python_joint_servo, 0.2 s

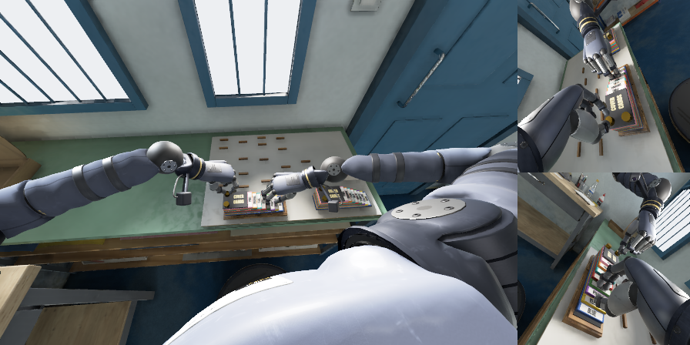R joints 27 80 -65 129 109 -19 -60, 336 -173 62, 12 32 -94, 31 89 34, 15, tips 15 32 124, 24 62 125, 6 63 125, -10 40 66, -21 39 59. L joints 77 29 -92 110 85 -49 -15, 404 -39 109, 1 0 -100, 5 100 0, 0, tips 11 -38 122, 21 -60 124, 7 -45 70, -10 -41 62, -21 -40 56. Torso joints 697. Base. Head -23 55. Camera 115 -29 598, 53 -22 -82, -39 -92 0
right.servo_j([0.469, 1.404, -1.132, 2.252, 1.899, -0.332, -1.044])
right.gripper.move(0.015)
right.move_thumb(0.015, 0.032, 0.124)
right.move_index(0.024, 0.062, 0.125)
right.move_middle(0.006, 0.063, 0.125)
right.move_ring(-0.010, 0.040, 0.066)
right.move_little(-0.021, 0.039, 0.059)
left.servo_j([1.347, 0.510, -1.611, 1.922, 1.485, -0.863, -0.257])
left.gripper.move(0.000)
left.move_thumb(0.011, -0.038, 0.122)
left.move_index(0.021, -0.060, 0.124)
left.move_middle(0.007, -0.045, 0.070)
left.move_ring(-0.010, -0.041, 0.062)
left.move_little(-0.021, -0.040, 0.056)
torso.move(0.697)
base.move(0.000, 0.000, 0.000)
head.move(-0.399, 0.958)

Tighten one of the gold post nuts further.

right.servo_j([0.475, 1.393, -1.139, 2.244, 1.874, -0.341, -1.019])
right.gripper.move(0.017)
right.move_thumb(0.015, 0.031, 0.125)
right.move_middle(0.007, 0.067, 0.128)
left.servo_j([1.342, 0.512, -1.614, 1.916, 1.488, -0.863, -0.267])
left.gripper.move(0.010)
left.move_thumb(0.011, -0.029, 0.123)
left.move_index(0.020, -0.065, 0.124)
left.move_middle(0.007, -0.045, 0.069)
left.move_little(-0.021, -0.040, 0.055)
